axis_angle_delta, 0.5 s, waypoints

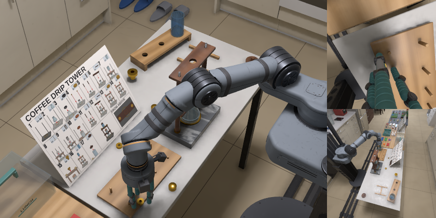R 436 438 33, -1 0 -100, 92 39 0, 44. Base. Camera -72 1065 1369, 37 -56 -74, -83 -55 0

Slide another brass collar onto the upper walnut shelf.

position: 0.0 0.0 -0.8; rotation: 0.30 -0.95 0.05 0.5; gripper: 2.0
